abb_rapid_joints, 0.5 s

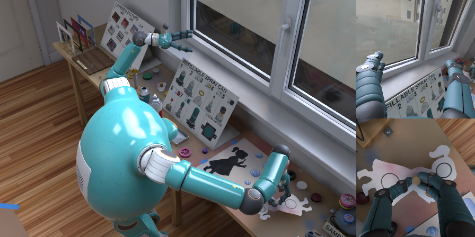R joints 69 58 -58 86 69 -99 -116, 501 -333 76, -9 -26 -96, -92 39 -2, 9, tips 0 -14 145, 12 13 146, -12 11 146. L joints 9 52 51 127 -91 60 -96, 433 404 444, 91 -41 -7, -41 -91 4, 126, tips 0 75 145, 12 -74 147, -12 -74 147. Torso joints 466. Base. Camera -293 -1191 1562, 28 68 -68, 92 -39 -1
T_ROB_R: MoveAbsJ [68.6,57.7,-58.1,86.2,69.1,-98.9,-116.4], vmax, fine, tool0;
T_ROB_R: g_MoveTo 9.1;
T_ROB_R: Set_thumb [0.0,-14.1,144.8];
T_ROB_R: Set_index [11.5,13.2,146.4];
T_ROB_R: Set_middle [-11.5,10.9,145.9];
T_ROB_L: MoveAbsJ [9.0,52.4,50.7,127.2,-91.0,59.7,-96.0], vmax, fine, tool0;
T_ROB_L: g_MoveTo 126.1;
T_ROB_L: Set_thumb [0.0,75.2,145.4];
T_ROB_L: Set_index [11.5,-74.1,146.5];
T_ROB_L: Set_middle [-11.5,-74.1,146.5];
Set_torso [465.5];
Set_base [0.0,0.0,0.0];

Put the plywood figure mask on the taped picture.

T_ROB_R: MoveAbsJ [70.6,52.9,-56.1,82.2,73.1,-103.6,-94.6], vmax, fine, tool0;
T_ROB_R: g_MoveTo 0.0;
T_ROB_R: Set_thumb [0.0,-3.5,140.4];
T_ROB_R: Set_index [11.5,3.9,142.8];
T_ROB_R: Set_middle [-11.5,5.1,143.6];
T_ROB_L: MoveAbsJ [9.1,52.4,50.8,127.2,-91.0,59.8,-95.9], vmax, fine, tool0;
Set_base [-0.1,-0.2,0.0];
